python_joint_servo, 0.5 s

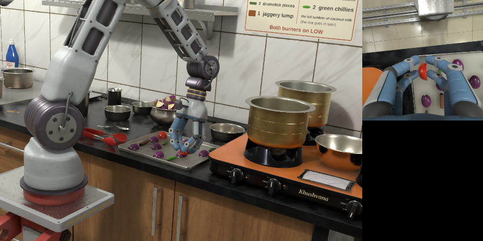R joints 26 19 119 -7 57 -106, 645 -195 64, -28 2 -96, 8 100 0, 10, tips 18 -13 147, 18 13 146, -18 16 147, -18 -16 148. Torso joints 336. Camera -476 -845 509, 83 49 -27, 53 -85 6
arm.servo_j([0.454, 0.340, 2.085, -0.128, 0.989, -1.855])
arm.gripper.move(0.010)
arm.move_thumb(0.018, -0.013, 0.147)
arm.move_index(0.018, 0.013, 0.146)
arm.move_middle(-0.018, 0.016, 0.147)
arm.move_ring(-0.018, -0.016, 0.148)
torso.move(0.336)

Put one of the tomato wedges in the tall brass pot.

arm.servo_j([0.454, 0.336, 2.082, -0.127, 0.998, -1.856])
arm.gripper.move(0.011)
arm.move_index(0.018, 0.014, 0.146)
arm.move_middle(-0.018, 0.010, 0.146)
arm.move_ring(-0.018, -0.009, 0.146)
